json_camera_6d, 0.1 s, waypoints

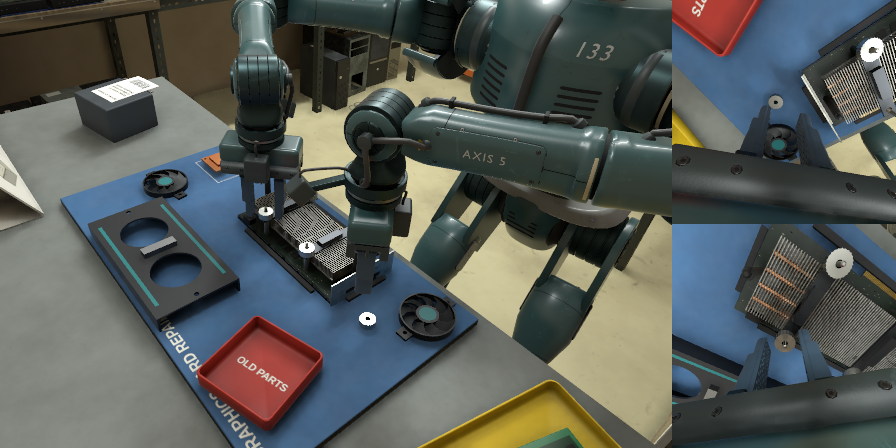R -110 -24 777, -5 77 63, 99 10 -5, 34. L 37 63 640, -4 78 62, 12 -61 78, 30. Base. Camera 544, 5 -78 -63
{"right": {"position": [-0.110, -0.024, 0.777], "rotation": [0.099, -0.624, 0.775, 0.994, 0.101, -0.046], "gripper": 0.034}, "left": {"position": [0.037, 0.063, 0.640], "rotation": [-0.992, -0.107, 0.063, 0.115, -0.614, 0.781], "gripper": 0.030}, "base": [0.000, 0.000, 0.000]}

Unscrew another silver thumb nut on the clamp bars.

{"right": {"position": [-0.108, -0.025, 0.776], "rotation": [0.348, -0.579, 0.737, 0.936, 0.255, -0.242], "gripper": 0.030}, "left": {"position": [0.037, 0.063, 0.640], "rotation": [-0.993, -0.103, 0.059, 0.110, -0.615, 0.781], "gripper": 0.030}, "base": [0.000, 0.000, 0.000]}
